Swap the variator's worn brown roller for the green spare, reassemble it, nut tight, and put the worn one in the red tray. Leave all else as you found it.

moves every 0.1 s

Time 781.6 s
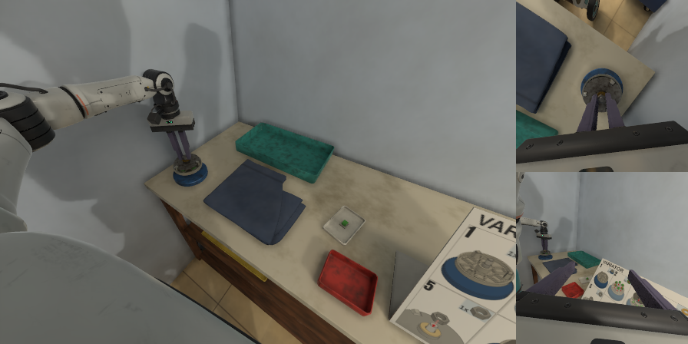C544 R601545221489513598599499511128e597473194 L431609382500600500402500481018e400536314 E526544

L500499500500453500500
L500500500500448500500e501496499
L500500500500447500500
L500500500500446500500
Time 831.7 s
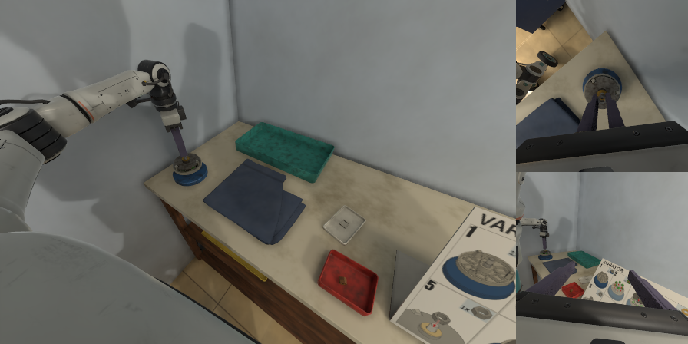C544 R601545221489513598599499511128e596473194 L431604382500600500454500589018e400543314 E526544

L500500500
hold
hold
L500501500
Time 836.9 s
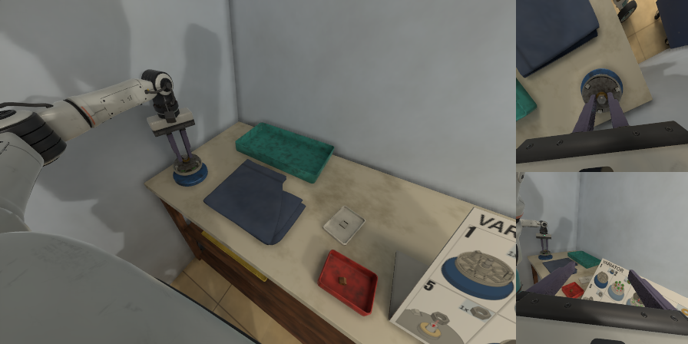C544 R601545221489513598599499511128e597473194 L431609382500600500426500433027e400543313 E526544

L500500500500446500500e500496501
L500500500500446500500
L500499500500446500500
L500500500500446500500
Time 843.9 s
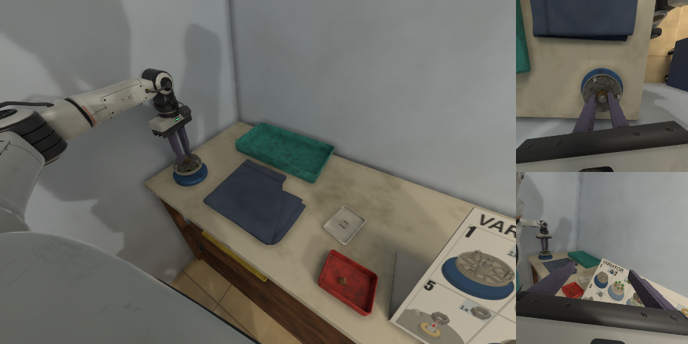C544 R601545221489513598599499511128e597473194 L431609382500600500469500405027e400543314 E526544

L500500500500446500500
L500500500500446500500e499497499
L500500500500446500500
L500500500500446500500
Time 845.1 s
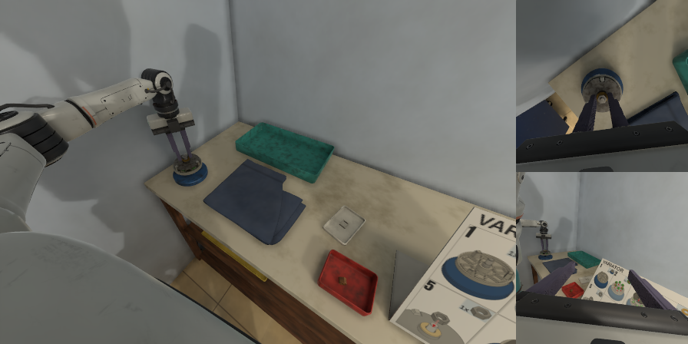C544 R601545221489513598599499511128e597473194 L431609382500600500581500558027e400544314 E526544

L500500500500446500500
L500500500500446500500
L500500500500446500500e499498499
L500500500500447500500
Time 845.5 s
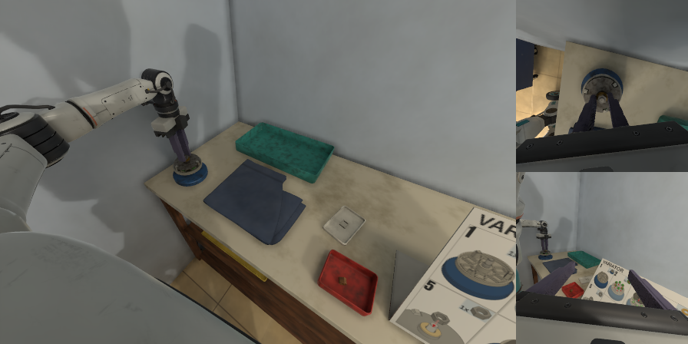C544 R601545221489513598599499511128e597473194 L431609382500600500511500599027e400544314 E526544

L500500500500451500500
L500500500500459500500
L501500500500476500500
L500500500
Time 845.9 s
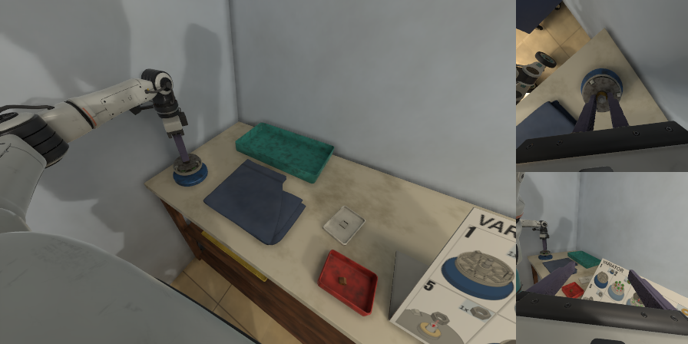C544 R601545221489513598599499511128e597473194 L431609382500600500454500589027e400544314 E526544

hold
L500500500500500500480
hold
hold
hold
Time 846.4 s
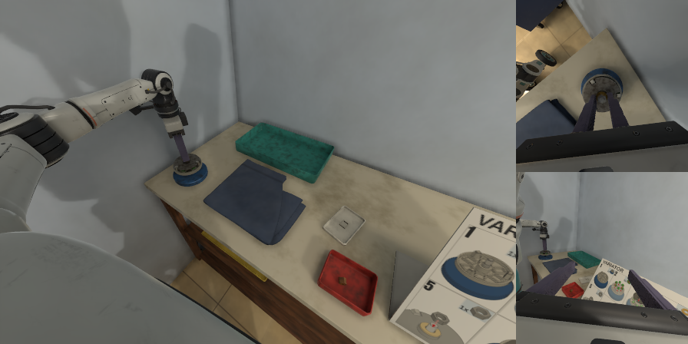C544 R601545221489513598599499511128e597473194 L431609382500600500453500588021e400545314 E526544

hold
hold
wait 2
L500500500500518500500
L500500500500537500500
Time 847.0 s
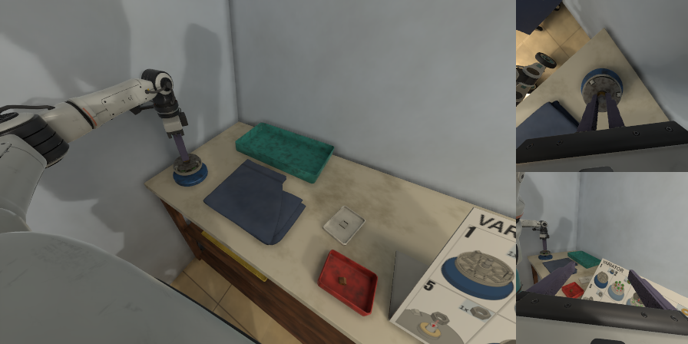C544 R601545221489513598599499511128e597473194 L431609382500600500463500593018e400545314 E526544

L500500500500547500500
L500500500500552500500
L500500500500553500500
L500500500500553500500
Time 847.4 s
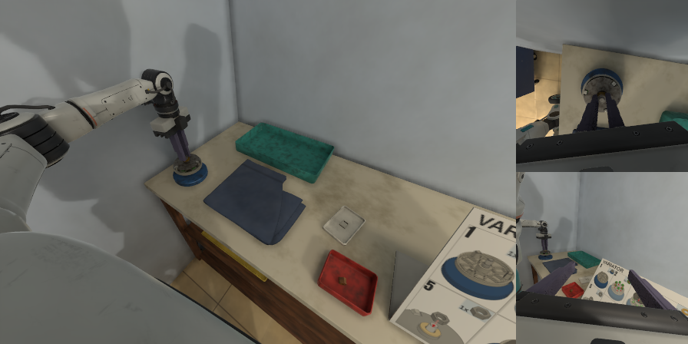C544 R601545221489513598599499511128e597473194 L431609382500600500539500592018e400544314 E526544

L500500500500554500500
L500500500500554500500
L500500500500554500500e499497499
L500500500500554500500
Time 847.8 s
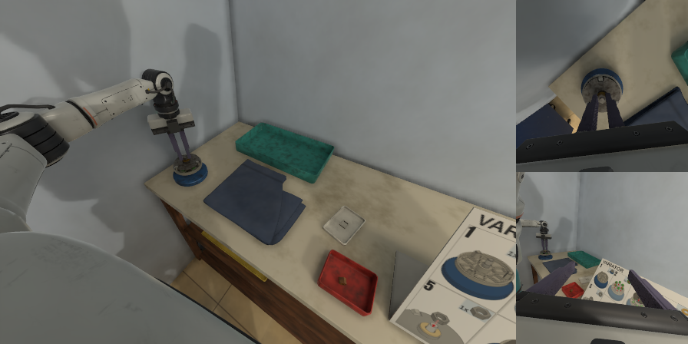C544 R601545221489513598599499511128e597473194 L431609382500600500594500533018e400544314 E526544

L499500500500554500500
L499500500500554500500
L500500500500554500500
L500500500500554500500
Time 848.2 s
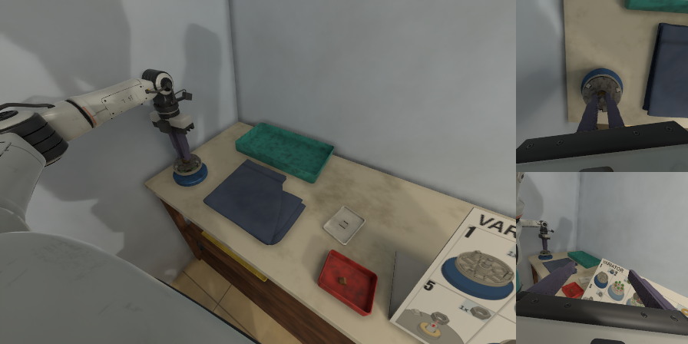C544 R601545221489513598599499511128e597473194 L431609382500600500588500453018e400544314 E526544

L500500500500554500500
L500500500500554500500
L499500500500554500500
L499500500500554500500
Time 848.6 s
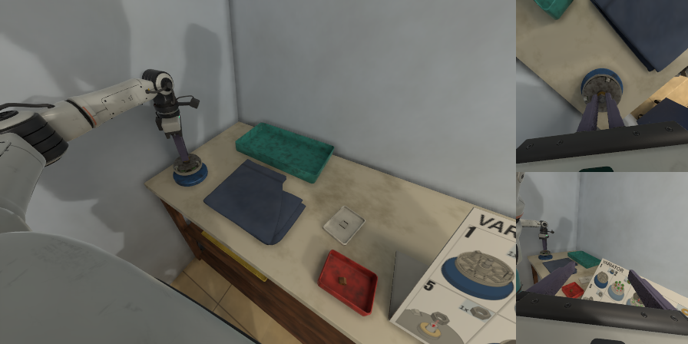C544 R601545221489513598599499511128e597473194 L431609382500600500524500403018e400544314 E526544

L499500500500554500500e499495500
L500500500500554500500
L500500500500553500500
L500500500500553500500
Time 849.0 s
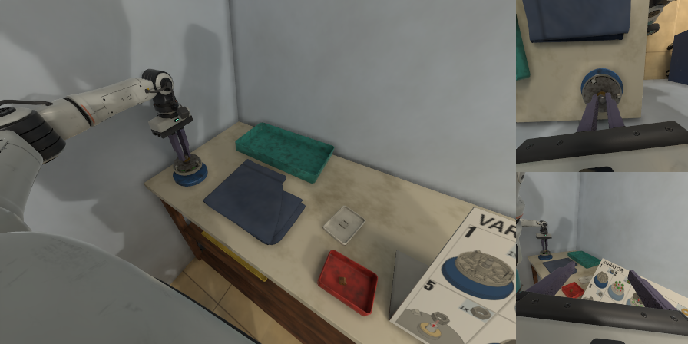C544 R601545221489513598599499511128e597473194 L431609382500600500444500417018e400542314 E526544

L500500500500554500500
L499500500500553500500
L499500500500549500500
L500500500500541500510
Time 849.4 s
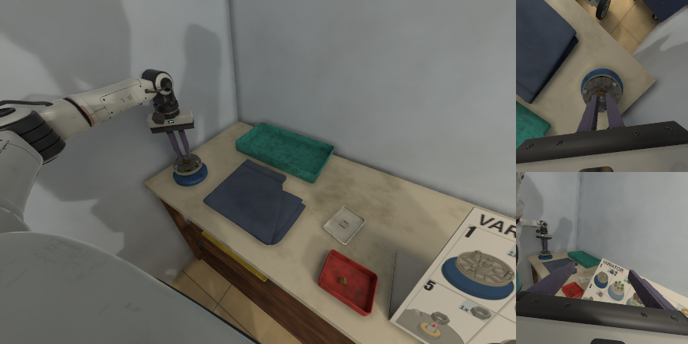C544 R601545221489513598599499511128e597473194 L431609382500600500402500482018e400543314 E526544

L500500500500524500509
L500500500500508500500
hold
hold
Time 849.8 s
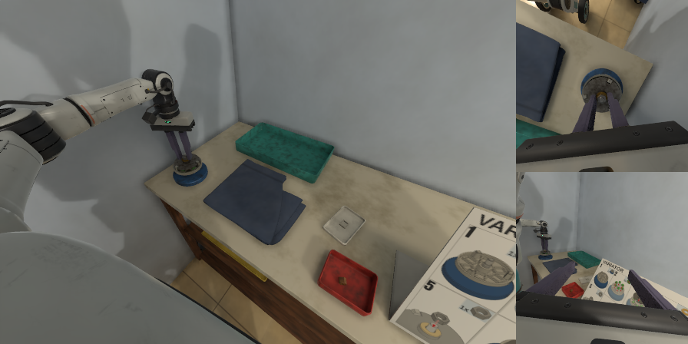C544 R601545221489513598599499511128e597473194 L431609382500600500400500504027e400543314 E526544

L500500500
L500500500500497500500
L500500500500482500500
L500500500500465500500
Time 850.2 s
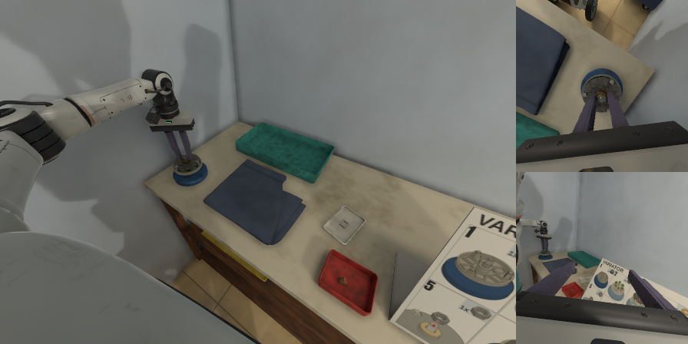C544 R601545221489513598599499511128e597473194 L431609382500600500401500484027e400543314 E526544

L500500500500454500500
L500500500500449500500
L500500500500447500500
L500500500500446500500
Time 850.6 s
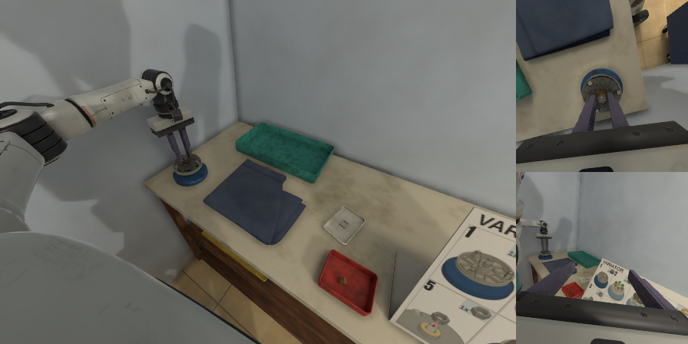C544 R601545221489513598599499511128e597473194 L431609382500600500442500419027e400543314 E526544

L500500500500446500500
L500500500500446500500e499497499
L500500500500446500500
L500500500500446500500
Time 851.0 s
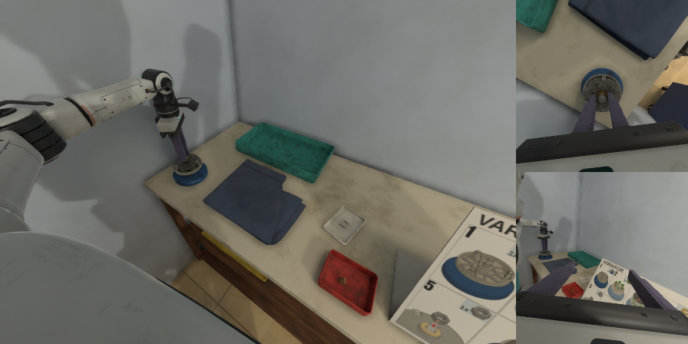C544 R601545221489513598599499511128e597473194 L431609382500600500521500402027e400543314 E526544

L500501500500447500500
L500500500500447500500
L500500500500446500500
L500500500501446500500
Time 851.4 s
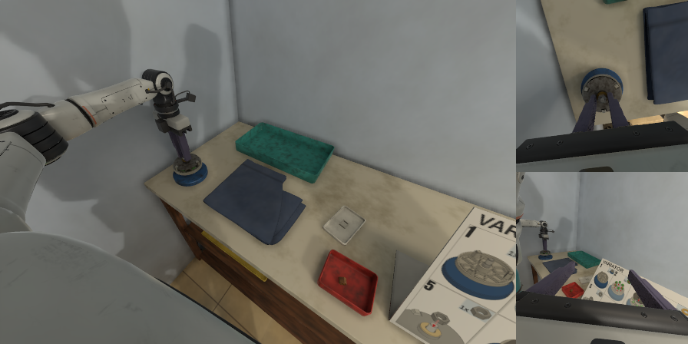C544 R601545221489513598599499511128e597473194 L431609382500600500587500450027e400543314 E526544

L500500500501446500500
L500500500500446500500
L500500500500446500500
L500500500500446500500
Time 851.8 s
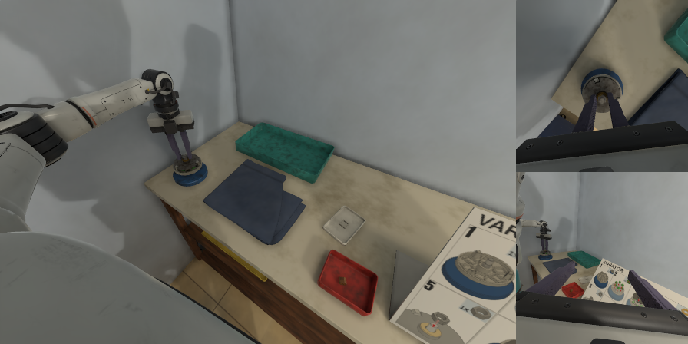C544 R601545221489513598599499511128e597473194 L431609382500600500595500531027e400544314 E526544

L500500500500446500500
L500500500500446500500e499497499
L500500500500446500500
L500499500500446500500
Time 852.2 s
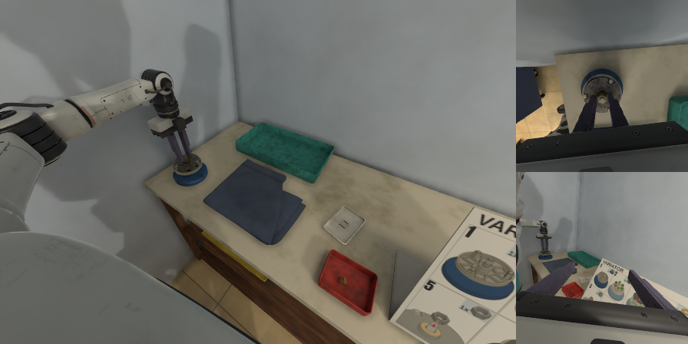C544 R601545221489513598599499511128e597473194 L431609382500600500541500591027e400544314 E526544

L500500500500447500500
L500500500500448500500
L500500500500451500500
L500500500500458500500
